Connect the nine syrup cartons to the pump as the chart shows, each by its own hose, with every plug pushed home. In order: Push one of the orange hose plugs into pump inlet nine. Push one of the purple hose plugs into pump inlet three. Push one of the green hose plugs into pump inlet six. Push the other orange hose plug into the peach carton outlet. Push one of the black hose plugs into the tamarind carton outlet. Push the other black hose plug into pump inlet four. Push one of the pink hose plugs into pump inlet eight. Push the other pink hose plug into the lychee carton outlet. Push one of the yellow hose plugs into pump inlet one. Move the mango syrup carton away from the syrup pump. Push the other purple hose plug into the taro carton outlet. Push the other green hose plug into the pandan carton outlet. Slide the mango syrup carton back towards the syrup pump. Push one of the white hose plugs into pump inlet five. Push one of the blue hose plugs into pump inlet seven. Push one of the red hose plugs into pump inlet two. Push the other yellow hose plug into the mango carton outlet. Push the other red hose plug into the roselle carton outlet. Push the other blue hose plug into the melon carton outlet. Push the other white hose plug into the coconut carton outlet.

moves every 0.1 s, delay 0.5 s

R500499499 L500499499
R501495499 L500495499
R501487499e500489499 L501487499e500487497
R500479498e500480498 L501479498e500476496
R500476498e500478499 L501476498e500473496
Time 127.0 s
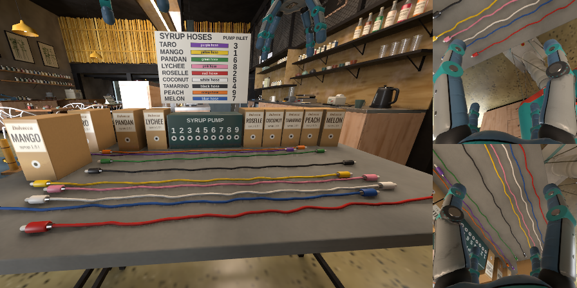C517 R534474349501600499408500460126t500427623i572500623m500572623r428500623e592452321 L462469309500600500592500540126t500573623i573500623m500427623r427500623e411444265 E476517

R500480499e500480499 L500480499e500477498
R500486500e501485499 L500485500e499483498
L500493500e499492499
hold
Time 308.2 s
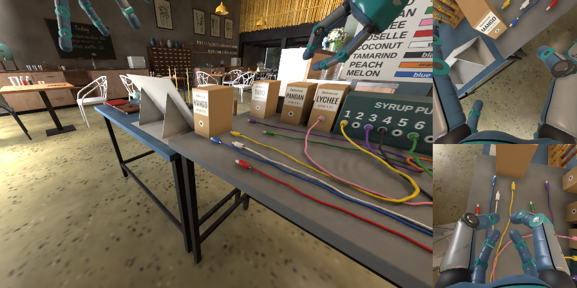C527 R546498344453576544588539526025t500481623i519500623m500519623r481500623e602458255 L448483346531586540579500439112t500563623i596500609m500438623r403500608e367444293 E526528

B500502524
R501499501 L501499501 B514503525
B528503528
B541503530
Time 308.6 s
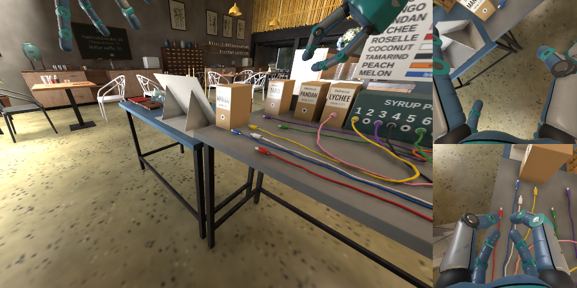C527 R546498344453576545588539526025t500481623i519500623m500519623r481500623e603458256 L448483346531586540579500439112t500563623i596500609m500438623r403500608e367444294 E526528

B551503536
B557503547
L499499500 B561505550
B561506548
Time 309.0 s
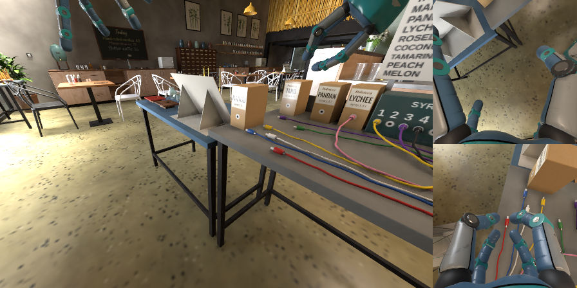C527 R546498344453576545588539526025t500481623i519500623m500519623r481500623e602458256 L448483346531586540579500439112t500563623i596500609m500438623r403500608e367444294 E526528

B557507540
B550508529
B540509516
R500497497 L500498498 B528510504
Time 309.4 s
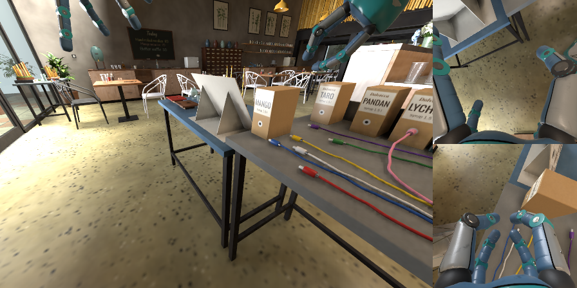C528 R546498344453576544588539526025t500481623i519500623m500519623r481500623e602458255 L448484346530587540579500439112t500563623i596500609m500438623r403500608e367444293 E526528

B515511490
B509512474
B513511468
L500499501 B521510455
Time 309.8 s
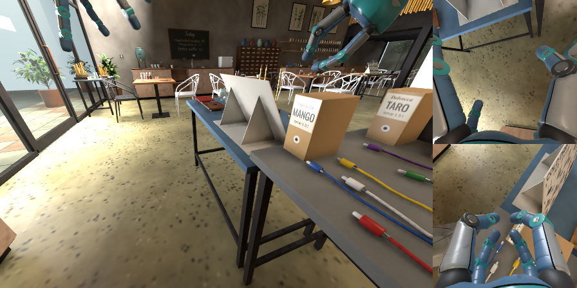C528 R546498344453576544588539526025t500481623i519500623m500519623r481500623e602458255 L448484346530587540579500439112t500563623i596500609m500438623r403500608e367443293 E526528

R501501503 B529508432
L503499502 B535506414
R503499500500501500500 L503498500 B539504404
R500498499 L501499500 B543500402
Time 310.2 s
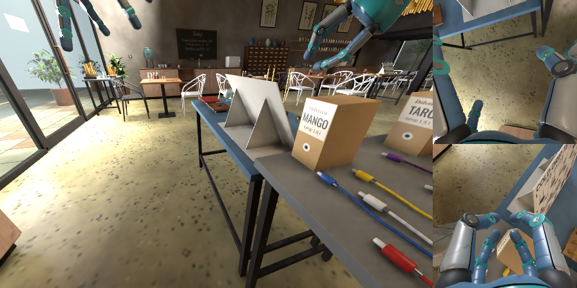C528 R547498344453576544588539526025t500481623i519500623m500519623r481500623e603458255 L448484346531587540579500439112t500563623i596500609m500438623r403500608e367443293 E526528

B544497405
B542495412
R501499499 B538493428
B532490452
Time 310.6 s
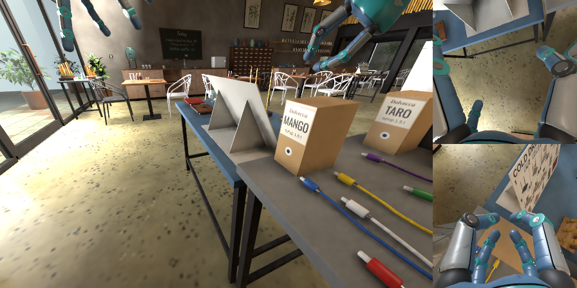C528 R547498344453576544588539526025t500481623i519500623m500519623r481500623e603458255 L449484347531587540579500439112t500563623i596500609m500438623r403500608e367443293 E526528

R498498499 L498498498 B524488478
R497498499500499500500 B515486503
R496497498 L496497496
hold
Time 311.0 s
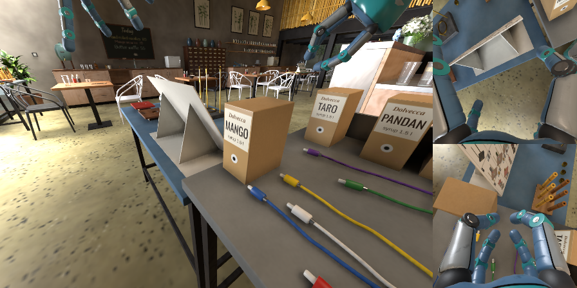C528 R547498344453576545588539525025t500481623i519500623m500519623r481500623e604458252 L449484347530587540579500439112t500563623i596500609m500438623r403500608e370443299 E526528

hold
hold
hold
hold
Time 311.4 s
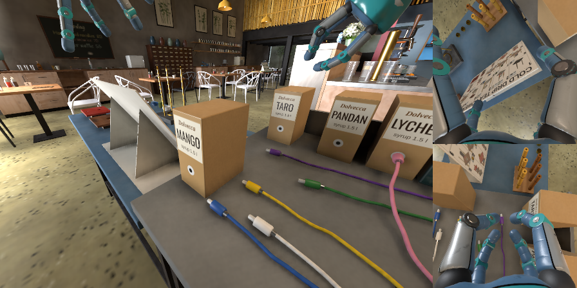C528 R546498344453576544588540526025t500481623i519500623m500519623r481500623e602458255 L449484346530587539579500439112t500563623i596500609m500438623r403500608e366443291 E526528

hold
R500498500
hold
hold
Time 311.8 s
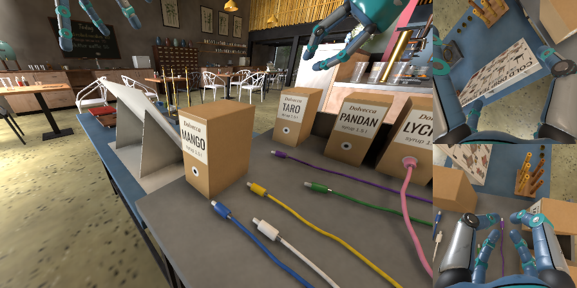C528 R546498344453576544588539526025t500481623i519500623m500519623r481500623e602458254 L448484346530587540579500439112t500563623i596500609m500438623r403500608e367443292 E526528

B500500500 E493500
E470500
R501500501 E438500
E408500
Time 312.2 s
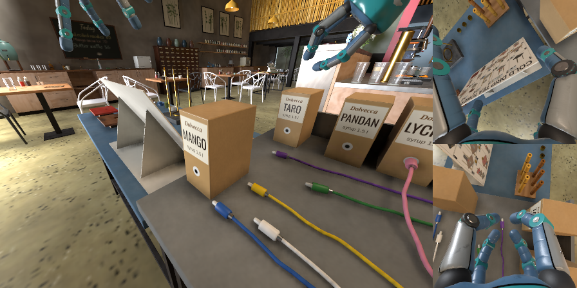C528 R546498344453576544588539526025t500481623i519500623m500519623r481500623e602458255 L448484346530587540579500439112t500563623i596500609m500438623r403500608e367443293 E526528

R500497497 L500497497 E393500
E398500
E423500
R500498499
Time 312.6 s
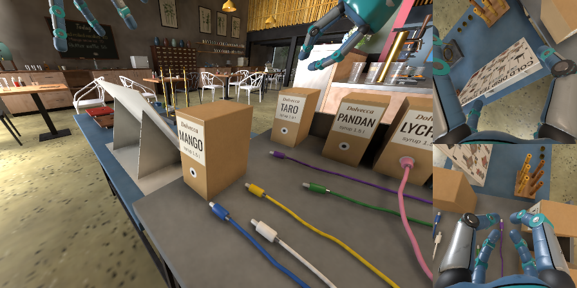C528 R542498346451576542587539529025t500481623i519500623m500519623r481500623e601458258 L444484345529587541581500442112t500563623i596500609m500438623r403500608e365443288 E524528

hold
hold
L500499500
hold
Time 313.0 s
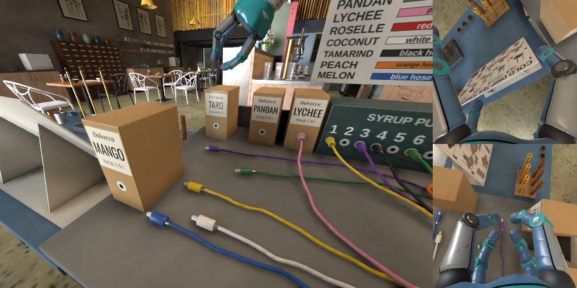C528 R492498355438576519568539562025t500481623i519500623m500519623r481500623e581458299 L403484314510587549598500479112t500563623i596500609m500438623r403500608e353443231 E500528

hold
hold
R501511499t500496500i504500500m500504500r496500500
R503527500
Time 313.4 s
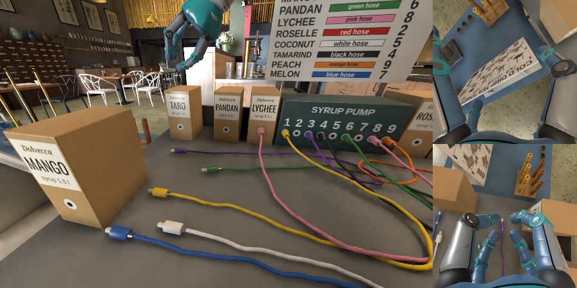C528 R474498353436576510558539572025t500481623i519500623m500519623r481500623e570458311 L392484300503587550600500494112t500563623i596500609m500438623r403500608e355443210 E491528

R504539500 L500498498
R505545500 L500498498
R505549500500499500500
R506550501
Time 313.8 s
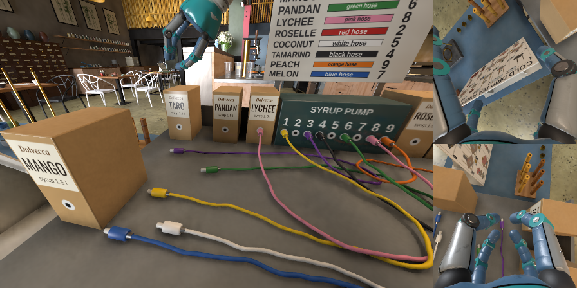C528 R473498353436576510558539572025t500481623i519500623m500519623r481500623e570459312 L392484300502587550600500495112t500563623i596500609m500438623r403500608e355443210 E491528

R506550501
R505547500
R505540500
R504531500
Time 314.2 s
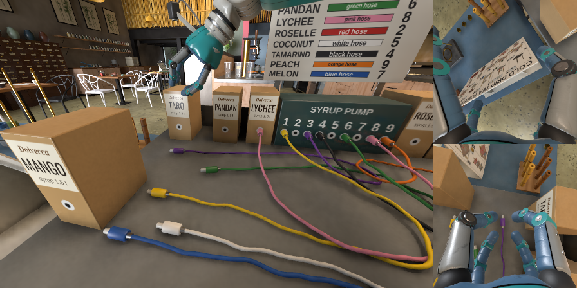C528 R475514353436576509558539572032t500477623i523500623m500523623r477500623e572467312 L391484299503587550600500495112t500563623i596500609m500438623r403500608e355443209 E491528

R502516500
R500504499
hold
hold
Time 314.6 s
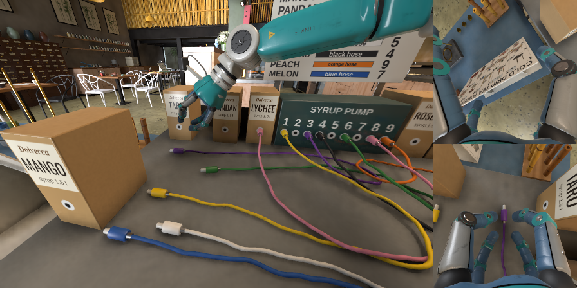C528 R477539354436576509557540572033t500477623i523500623m500523623r477500623e571483311 L391484299502587550600500495112t500563623i596500609m500438623r403500608e355443209 E491528

R491503501
R482509502
R478512502
R480512502
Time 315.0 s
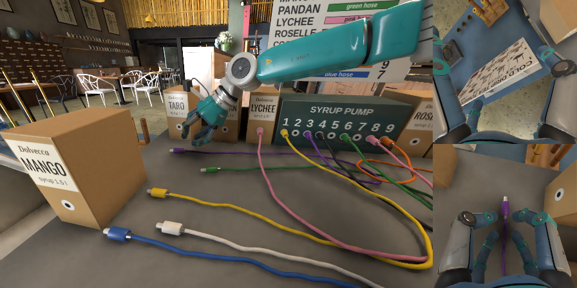C528 R478546354436576509557539572033t500477623i523500623m500523623r477500623e571486311 L391484299503587550600500495112t500563623i596500609m500438623r403500608e355443209 E491528

R486511501
R493509500 L500498499
R498509500
R500509499
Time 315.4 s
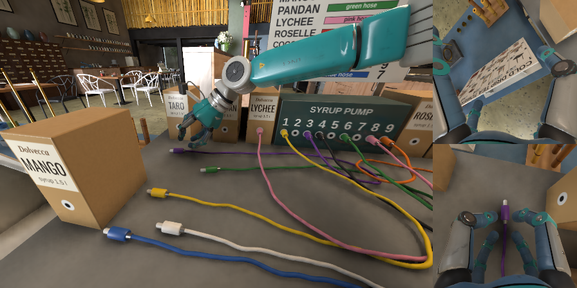C528 R473549355436576509557539572033t500477623i523500623m500523623r477500623e564489310 L391484299502587550600500495112t500563623i596500609m500438623r403500608e355443209 E491528

R500505499
hold
Rr496500501
Rr495500502
